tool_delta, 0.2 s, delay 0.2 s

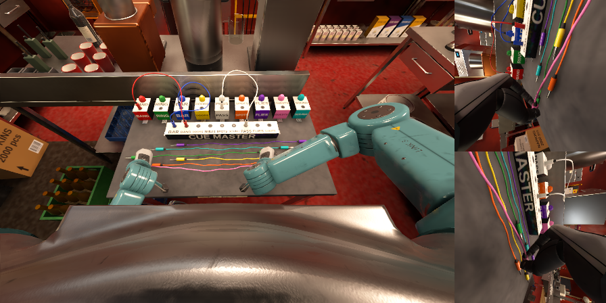R 190 547 236, 63 78 4, -5 0 100, 2, tips 15 34 124, 16 58 126, 7 44 66. L -341 549 227, -63 78 0, -1 0 -100, 1, tips 15 -35 124, 16 -59 126, 7 -44 68. Base. Head 0 62. Camera 611, 0 88 47, 100 0 0

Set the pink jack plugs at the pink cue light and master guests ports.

R429556470508522512498t501508498i501492498m500500498 L486441424493522489499t501494499i501505498m500499498 B500500500 E500499
